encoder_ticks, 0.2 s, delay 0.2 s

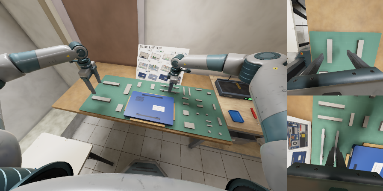R joints 92 26 -110 81 -85 72 -28, 692 -164 34, 0 0 -100, -99 14 0, 8. L joints 92 57 -95 100 -90 87 -46, 605 381 119, 0 0 -100, 100 3 0, 100. Torso joints 729. Base. Camera 134 7 601, 65 5 -76, 8 -100 0
3096,2349,800,2967,1077,2862,1725,8,3096,2698,966,3181,1027,3033,1525,100,729,0,0,2048

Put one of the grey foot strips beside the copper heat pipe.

3117,2352,809,2978,1090,2882,1730,8,3096,2698,966,3182,1027,3033,1525,100,729,0,0,2048
